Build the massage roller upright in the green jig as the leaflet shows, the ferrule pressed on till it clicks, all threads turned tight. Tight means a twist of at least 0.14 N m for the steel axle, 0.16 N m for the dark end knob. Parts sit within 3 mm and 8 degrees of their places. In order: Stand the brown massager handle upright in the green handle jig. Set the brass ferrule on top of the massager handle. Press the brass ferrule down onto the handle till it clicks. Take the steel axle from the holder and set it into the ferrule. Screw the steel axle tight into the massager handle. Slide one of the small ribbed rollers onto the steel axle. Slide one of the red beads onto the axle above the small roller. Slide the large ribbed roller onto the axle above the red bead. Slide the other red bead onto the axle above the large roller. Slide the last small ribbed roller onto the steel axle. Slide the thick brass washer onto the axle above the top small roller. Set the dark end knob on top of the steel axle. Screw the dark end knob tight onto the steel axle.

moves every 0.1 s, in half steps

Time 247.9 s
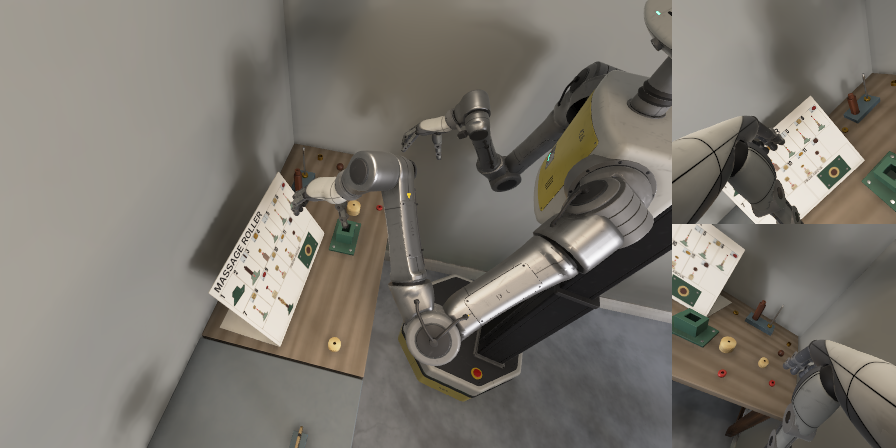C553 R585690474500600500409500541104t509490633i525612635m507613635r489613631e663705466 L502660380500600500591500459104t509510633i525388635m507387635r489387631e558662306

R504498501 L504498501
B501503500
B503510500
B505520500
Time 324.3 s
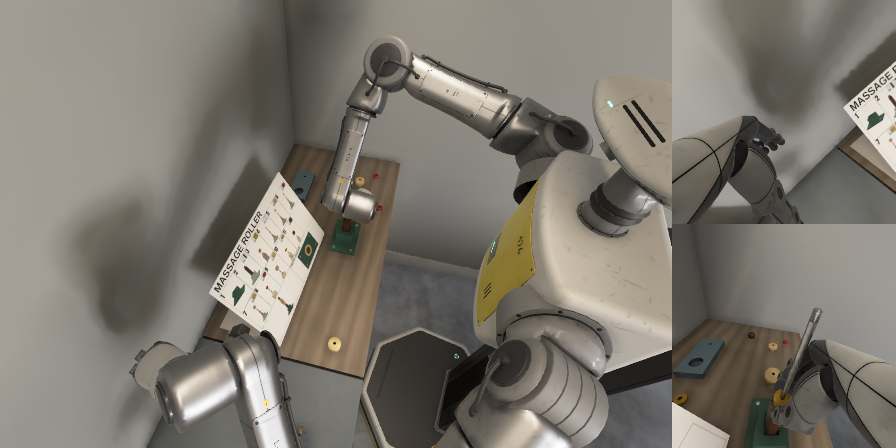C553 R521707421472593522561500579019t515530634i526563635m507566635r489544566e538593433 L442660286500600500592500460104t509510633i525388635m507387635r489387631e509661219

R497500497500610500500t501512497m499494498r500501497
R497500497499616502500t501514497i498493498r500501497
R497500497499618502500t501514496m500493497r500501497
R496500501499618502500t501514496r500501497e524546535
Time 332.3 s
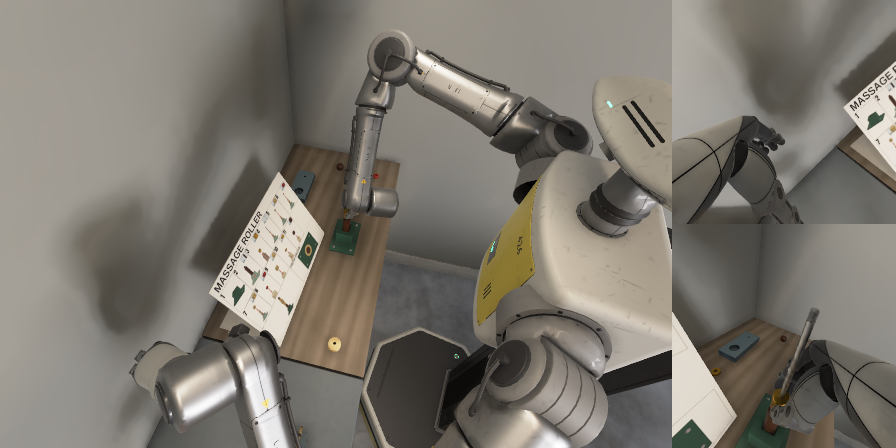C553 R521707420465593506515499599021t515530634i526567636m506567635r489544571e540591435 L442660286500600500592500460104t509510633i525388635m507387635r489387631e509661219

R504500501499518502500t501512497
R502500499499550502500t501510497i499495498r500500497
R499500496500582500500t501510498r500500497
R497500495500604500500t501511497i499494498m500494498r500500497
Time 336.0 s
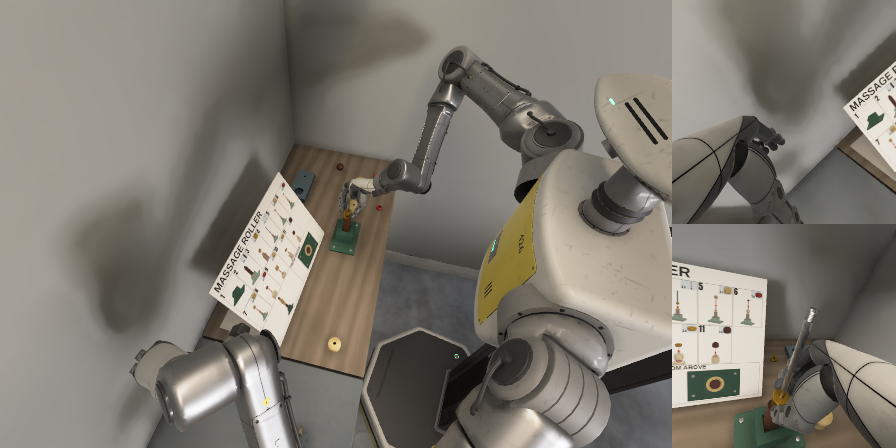C553 R521707421475593475430500571022t515530634i526568636m506567635r489547560e598616475 L442660286500600500592500460104t509510633i525388635m507387635r489387631e510660219

R497498503500426500500t500500499i500501500m500502500e537458510
R495498503499402502500t500499500i500502500
R496498501498390501500t499496500i500505500m500505500
R497496503498386499500t499495500i500505500m500505500r500498505
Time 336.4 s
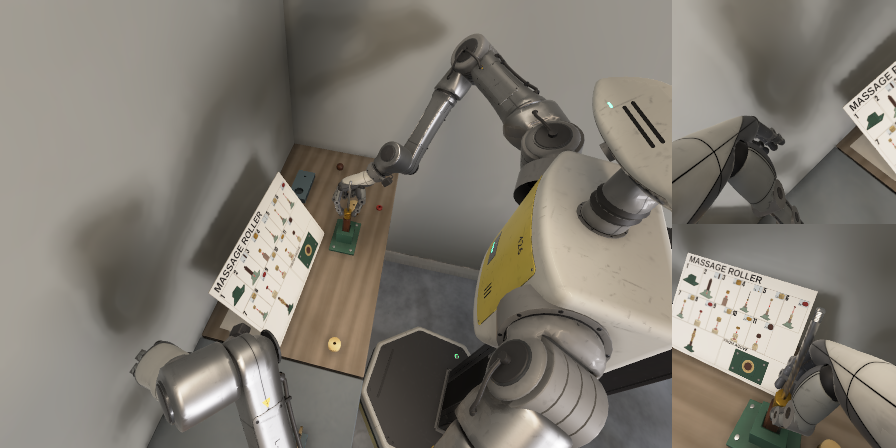C553 R520707420494594465401500515026t515528634i526570635m506571635r489547560e604609476 L442660286500600500592500460104t509510633i525388635m507387635r489387631e509661219

R498496501498386499500i500504500
R496496499498386499500t500499500i500502500m501502500r500499506e437520488
R495496497498386499500t500502500r500499506
R497496495501386498500r500499505
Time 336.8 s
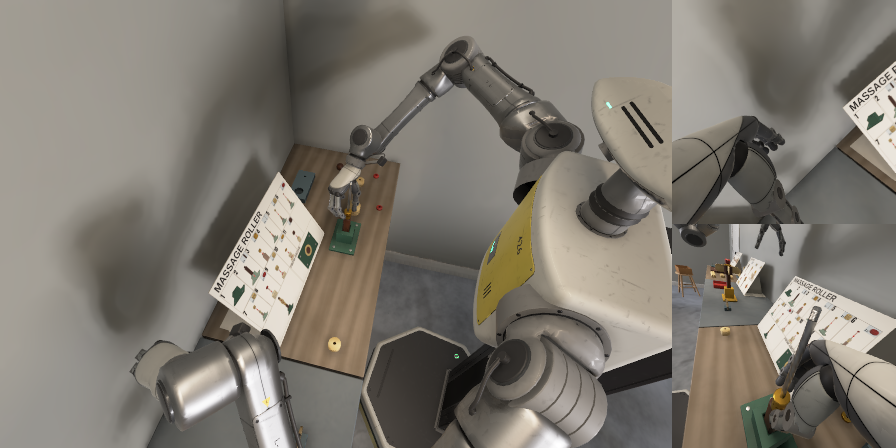C553 R520707421522594472422500438033t514525634i526574635m507575635r489545568e594611474 L442660286500600500592500460104t509510633i525388635m507387635r489387631e509661219

R498496493501386498500
R498496491501386498500r500499502
R499496489501386498500
R501496490501386498500
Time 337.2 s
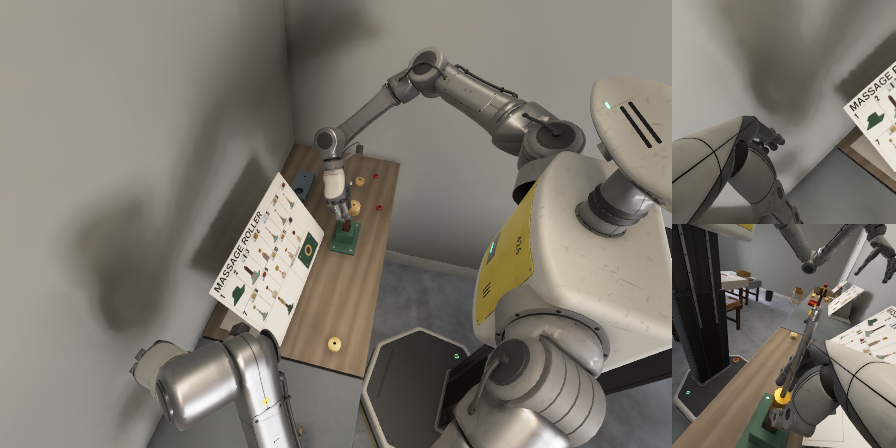C553 R520707420534594497492500400032t515527634i526574635m507575635r489543571e570614464 L442660286500600500592500460104t509510633i525388635m507387635r489387631e509661219

R504498491501386496500
R506498493503386497500e399492420
R506496493502384499500e409482420
R506496493502384499500e423474424
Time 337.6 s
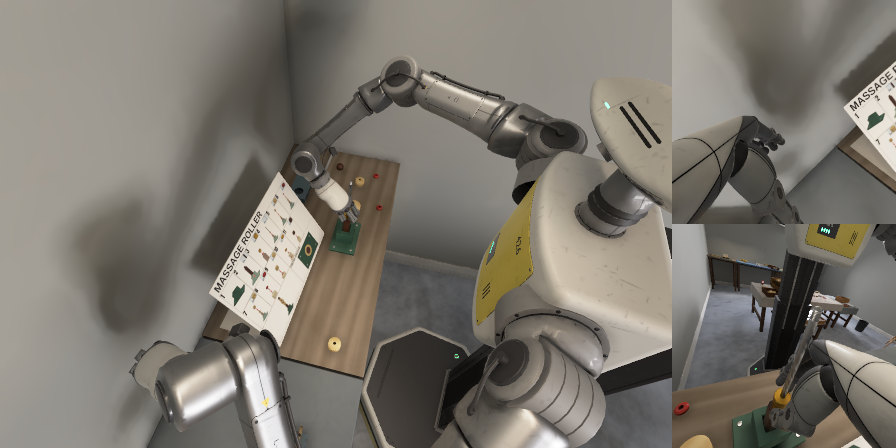C553 R521707420526594524567500426032t515527634i526574635m507575635r489543571e551612450 L442660286500600500592500460104t509510633i525388635m507387635r489387631e509661219

R509496496502386499500
R511498499502386499500
R511496499501386498500
R510498501501386498500
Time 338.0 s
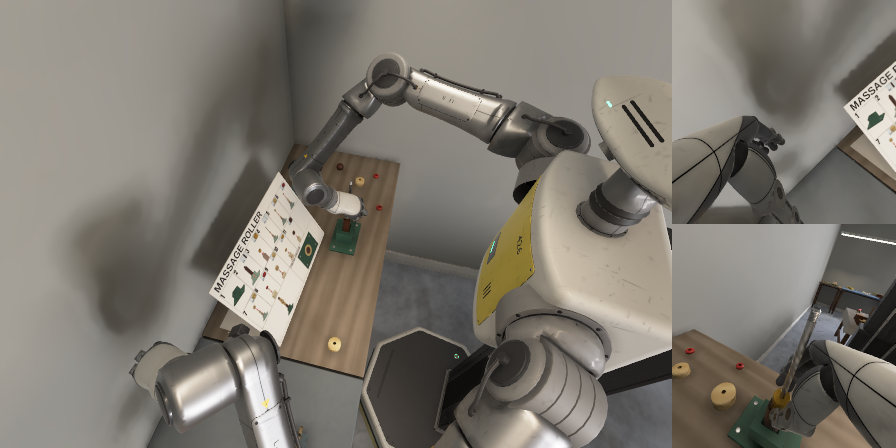C553 R521707420500593536600500499032t515527634i526574635m507575635r489543571e541604439 L442660285500600500592500460104t509510633i525388635m507387635r489387631e510661219

R510498503502386499500
R507498504502386501500e478450459
R507496506500386500500
R509496506501386498500e499460489
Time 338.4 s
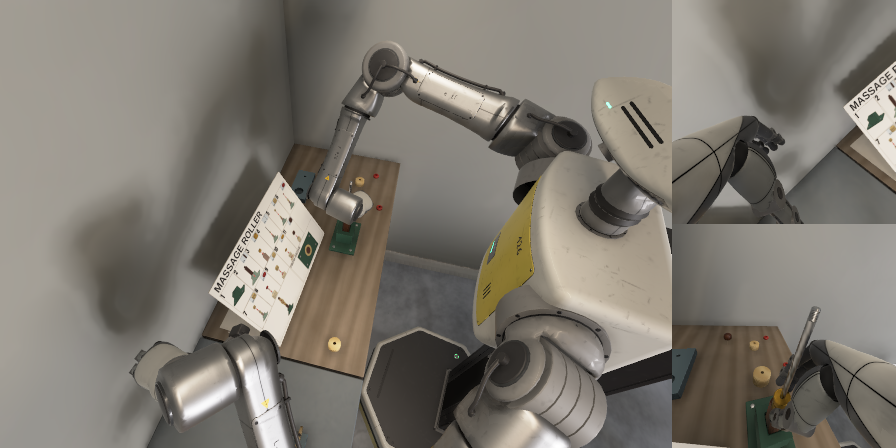C553 R521707421473593524569501573032t515527634i526574635m507575635r489543571e538594432 L442660286500600500592500460104t509510633i525388635m507387635r489387631e509661219

R507496506501394498500e512478511
R505498505500408500500e522488528
R505500503500434500500e524502533
R504498501500468500500
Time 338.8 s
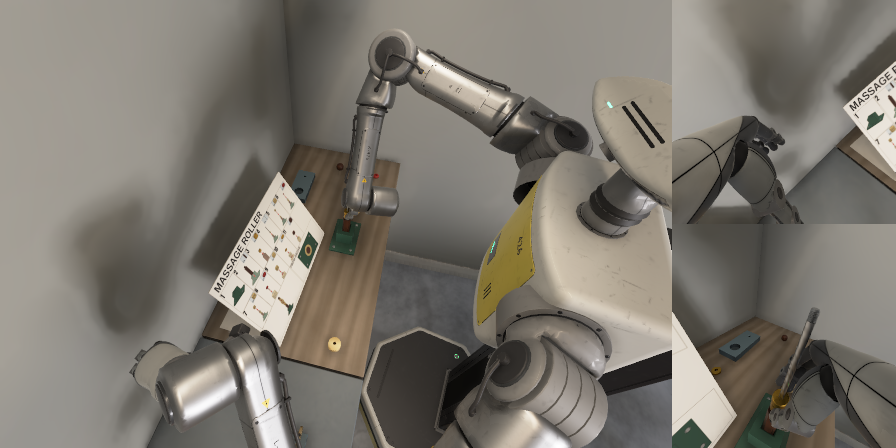C553 R521707421465594504510500599032t515527634i526574635m507575635r489543571e541591437 L442660286500600500591500460104t509510633i525388635m507387635r489387631e509661219

R502498499
hold
hold
Rt501503500i500497500m500496500
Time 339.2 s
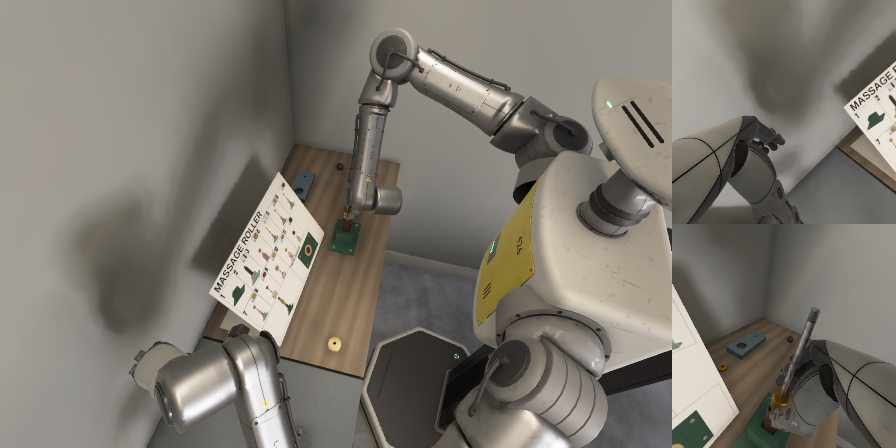C553 R521707420465594502507500600032t515527634i526574635m507575635r489543571e542591437 L442660285500600500592500460104t509510633i525388635m507387635r489387631e509661219

Rt501505500i500495500m500495500
Ri500495500m500495500
Rt501504500i500495500m500495500
Rt500499500i500495500m500495500
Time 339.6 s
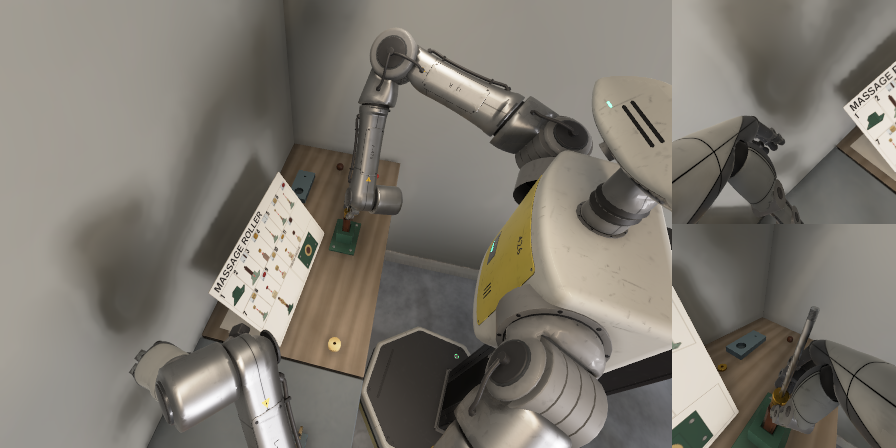C553 R521707421465594502507500600022t515531634i526569636m507569636r489543571e542591437 L442660286500600500592500460104t509510633i525388635m507387635r489387631e509661219

Ri500497500m500497500
Rt501506499i499499499m500499499r500500499
Rt501513497i499498499m500498498r500500497
Rt502516496i499496498m499496497
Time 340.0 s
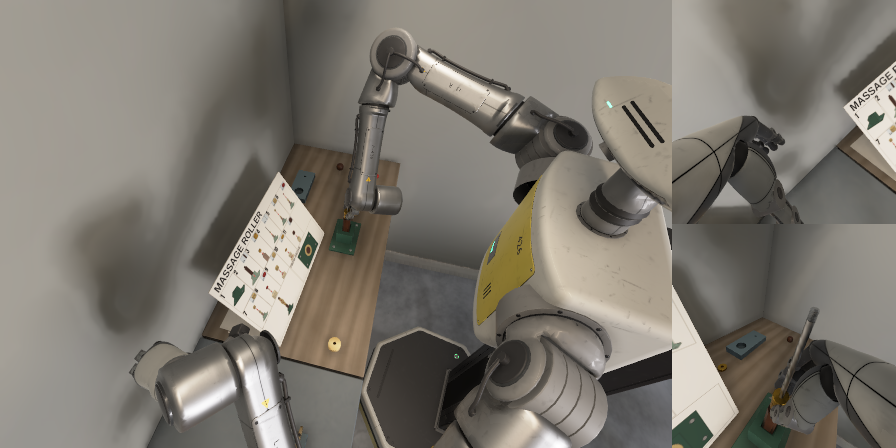C553 R521707421465594502507500600020t515532634i525568635m507568635r489543570e542591437 L442660286500600500592500460104t509510633i525388635m507387635r489387631e509661219

Rt501512496i499494498m499494497r500500497
R502498501502518501500t501512497i499493498m500493498r500500497
R502498499502550501500t501511497r500500497
R501498496499582502500t501512497r500500497
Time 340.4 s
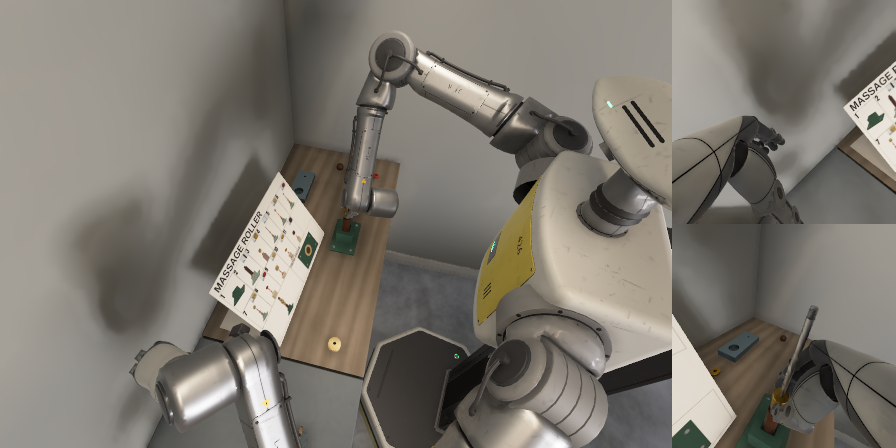C553 R521707421465593509522499597019t516532634i526567635m507567635r490543566e541593437 L442660286500600500592500460104t509510633i525388635m507387635r489387631e509661219

R499500496499606502500t501512497r500501497
R499500496500616500500t501512497r500501497
R497500495500620500500t501513497r500501497
R497500497499620502500t501513497
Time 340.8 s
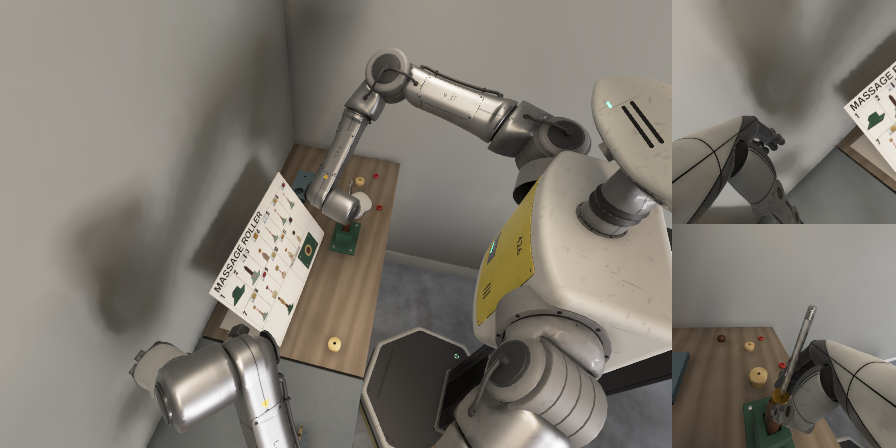C553 R521707420479593529579499561019t516532634i526567635m507567635r489544563e541604438 L442660285500600500592500460104t509510633i525388635m507387635r489387631e509661219

R496500499499622502500t501513497r500501498
R496500501499620502500t501513497e525546529
R495500503499620502500t501513497r499502499
R495500503499620502500t501513496
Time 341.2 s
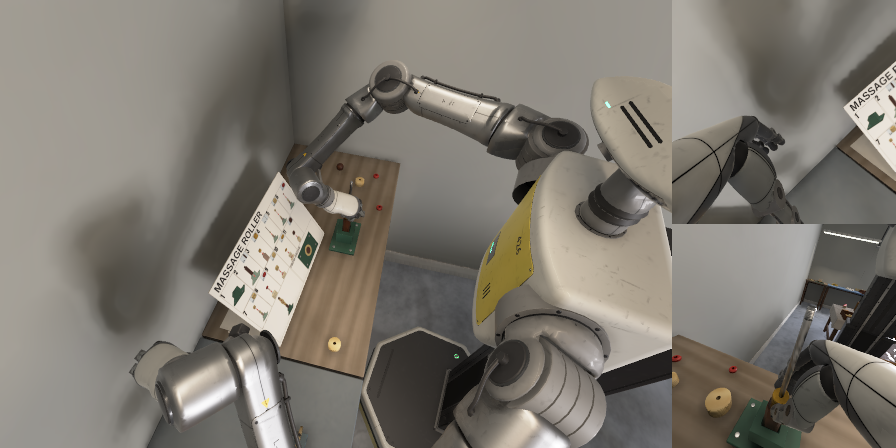C553 R521707420512593535595500467019t516532634i526567635m507567635r489546560e546613444 L442660286500600500592500460104t509510633i525388635m507387635r489387631e509661219

R498498508499620502500t501513496
R500500508499620502500t501513496
R499500510499622502500t500513497
R499500510499622502500t500513497
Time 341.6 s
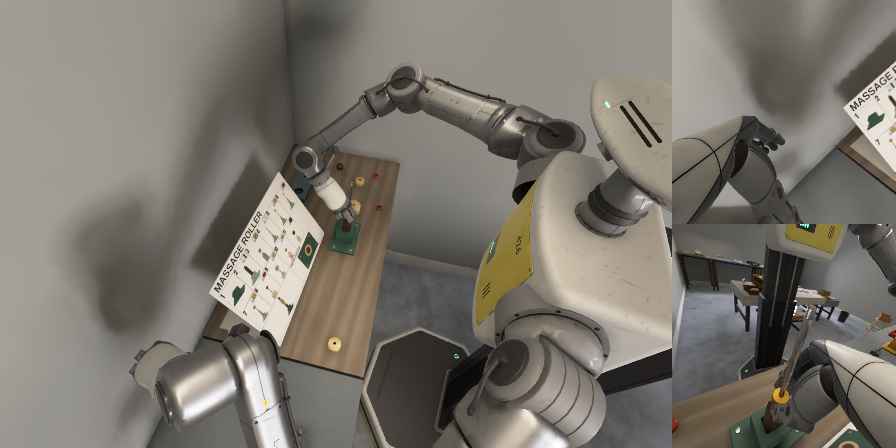C553 R520707420534593514536501407019t516532634i526567635m507567635r488547560e560620457 L442660286500600500592500460104t509510633i525388635m507387635r489387631e509661219

R503500511499622504500t500513497e612504571
R506500510499622504500t500513496e619494566
R506500508499622502500t500513496
R508500508498622501500t500513496
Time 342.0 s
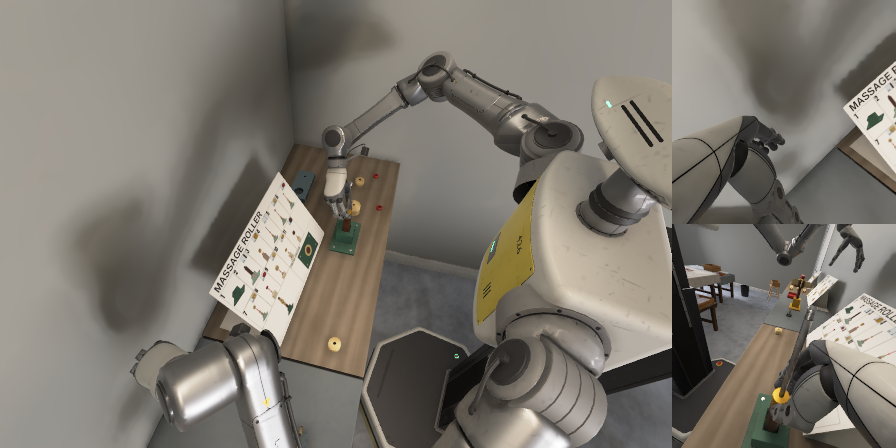C553 R520707420534593488462501408019t516532634i526567635m507567635r488547560e584618470 L442660286500600500591500460104t509510633i525388635m507387635r489387631e509661219

R509498506499622504500t500513497m499495498
R509498504499622502500t500513497
R510500501499622502500t500513497
R507498498499622504500t500513496e494432498 Le497498503
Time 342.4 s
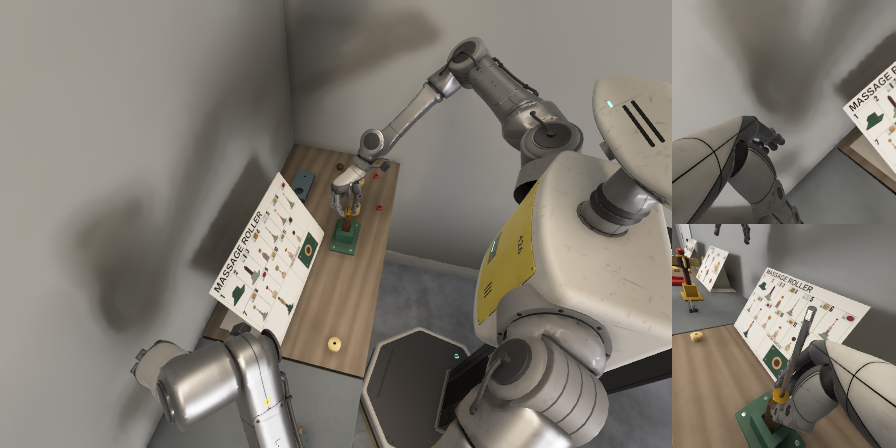C553 R520707421508593465402501481019t515532634i526567635m506567635r488547560e602609476 L442660286500600500592500460104t509510633i525388635m507387635r489387631e509661219

R505496497499622504500t500513496e479470494
R508498500501614502500t500513496e492532500
R516500500502600499500t500515496i500496499e494568498
R515500500502572499500t500515496e481556495
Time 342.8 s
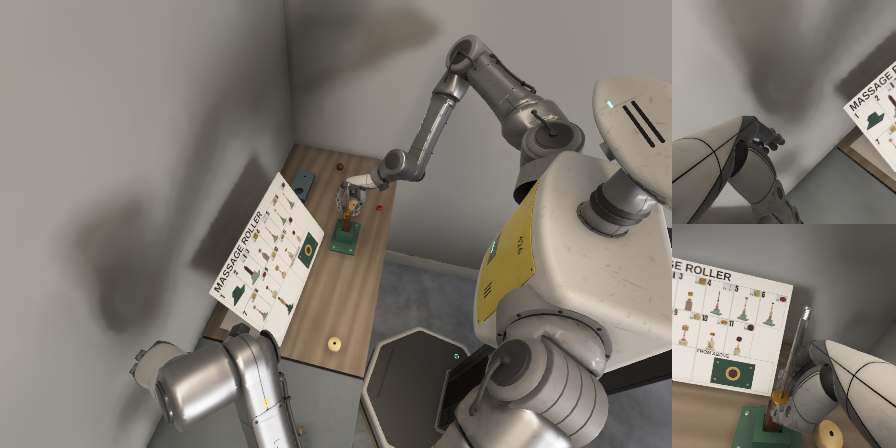C553 R520707421479593470418500557019t515531634i526566635m506567635r488547560e601611475 L442660286500600500592500460104t509510633i525388635m507387635r489387631e509661219

R509500498502534499500t500514496e485530496
Rt500513496e492510498
R502498499502502501500t500513496
Rt500513496
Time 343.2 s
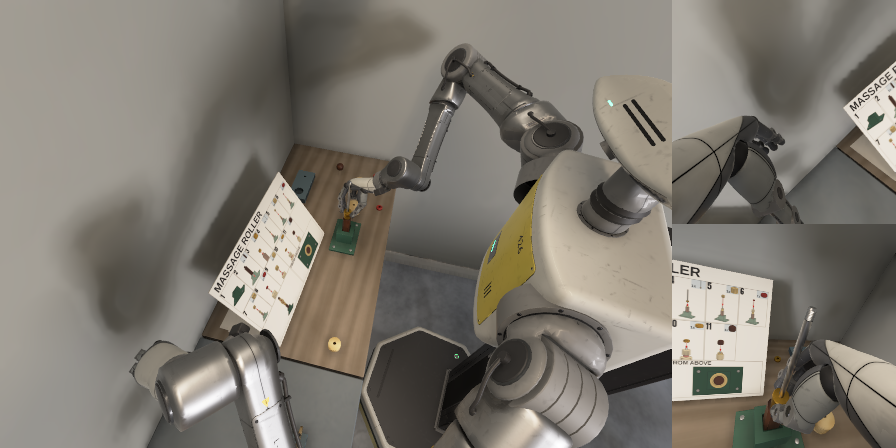C553 R521707421475593474428500569019t516532634i526567635m506567635r488547560e599615475 L442660286500600500592500460104t509510633i525388635m507387635r489387631e509661219

Rt500513496
Rt500513496
R502498499500498500500t500507498i499497499m500497499
Rt500500501i500499500m500499500
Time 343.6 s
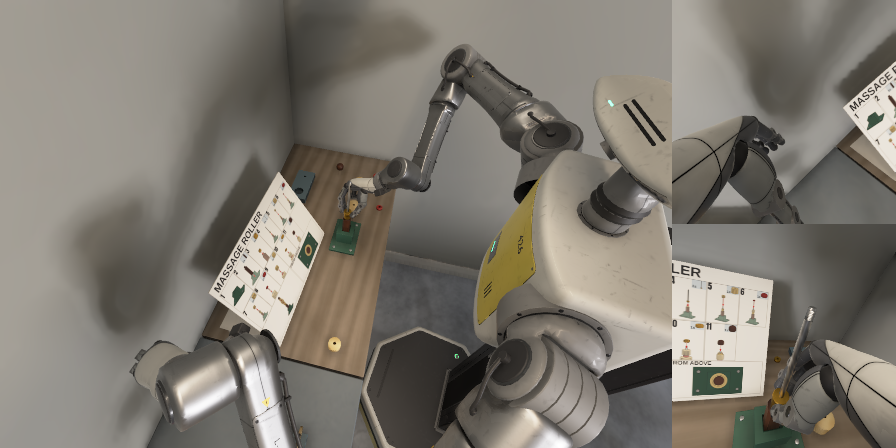C553 R521707421475593474428500569019t516532634i526567635m506567635r488547560e599615475 L442660286500600500592500460104t509510633i525388635m507387635r489387631e509661219

R500500500500480500500t500499500i500501500m500501500
R498500501500450500500
R497498503500420500500t500500499i500502500m500502500e530456506
R495498503498396499500t500499500
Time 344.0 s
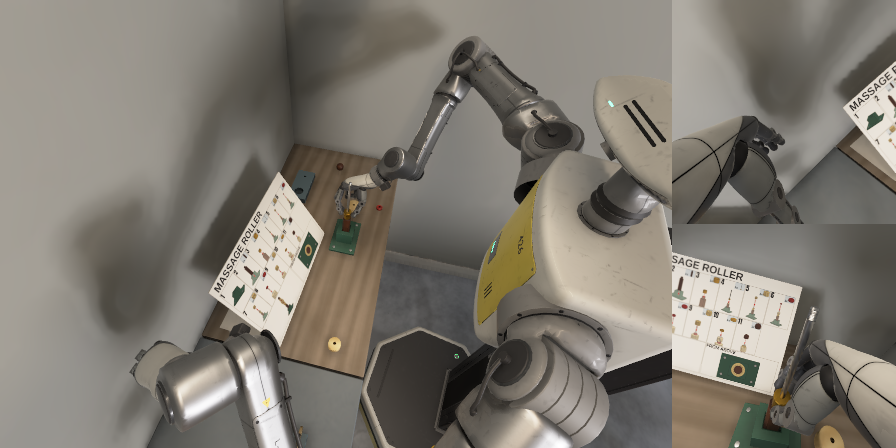C553 R520708420488594467406499533023t515530634i526569635m506569635r488547560e603611476 L442660286500600500592500460104t509510633i525388635m507387635r489387631e509661219

R495498503498384499500t499496500i500505500m500505500
R495496503498380499500t499495500i500505500m500505500r500498505
R496496501498378499500t499497500r500499505
R497496497498378499500t500501500i499502500r500499506
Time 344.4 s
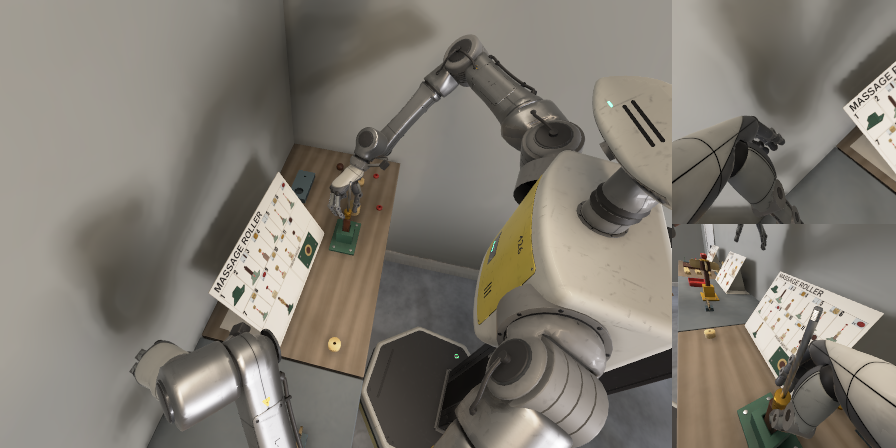C553 R520708421514594468409500459033t514525634i526574635m506574635r489545564e599610475 L442660286500600500592500460104t509510633i525388635m507387635r489387631e509661219

R497496495500380500500t500501500r501499506
R498498493501380498500t500501500
R498496493501378498500r500499504
R498496491501378498500r500499502
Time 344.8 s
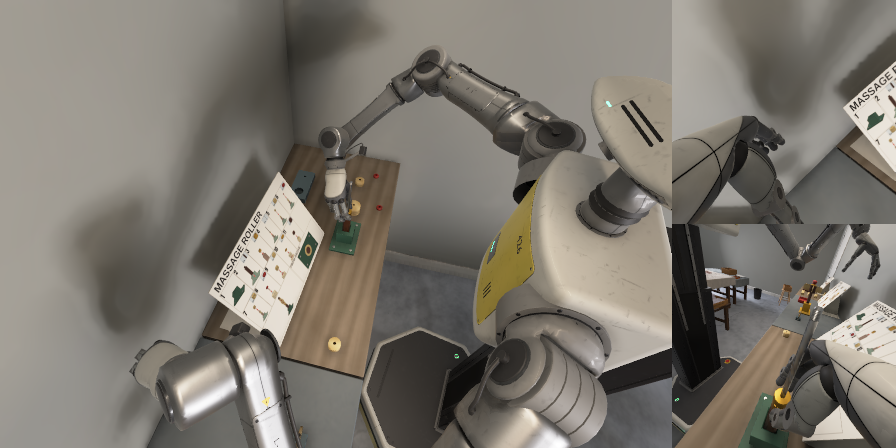C553 R520708421534594494483500402032t515526634i525574635m506575635r489544571e576614467 L442660286500600500592500460104t509510633i525388635m507387635r489387631e509661219

R503496490501378496500
R504496491503378497500
R504496493502378499500
R508498494502378499500e410480419
